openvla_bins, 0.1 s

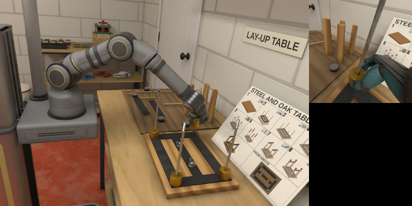R 181 83 1036, -27 59 76, 91 -10 41, 31, tips 13 17 104, 20 61 105, 5 60 105. Base. Camera 571, 9 -91 -40

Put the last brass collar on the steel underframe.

128 133 130 128 128 128 52 128 128 128 128 128 128 128 128 128 128 128 128
